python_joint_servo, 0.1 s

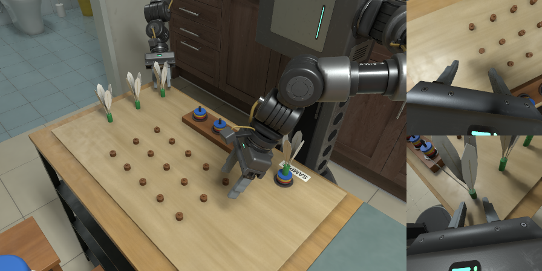R joints 85 75 -110 120 -23 4 -112, 469 -300 36, 37 65 -67, 87 -50 -1, 38. L joints 102 41 -107 101 -58 -5 -61, 617 248 96, 36 -21 -91, -50 -87 0, 70. Torso joints 616. Base. Camera 969 605 648, -47 -61 -64, -80 61 0
right.servo_j([1.480, 1.311, -1.926, 2.087, -0.403, 0.073, -1.949])
right.gripper.move(0.038)
left.servo_j([1.772, 0.723, -1.860, 1.756, -1.009, -0.089, -1.068])
left.gripper.move(0.070)
torso.move(0.616)
base.move(0.000, 0.000, 0.000)

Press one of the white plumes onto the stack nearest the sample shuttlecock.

right.servo_j([1.480, 1.311, -1.926, 2.090, -0.403, 0.070, -1.948])
left.servo_j([1.771, 0.721, -1.860, 1.756, -1.010, -0.091, -1.065])
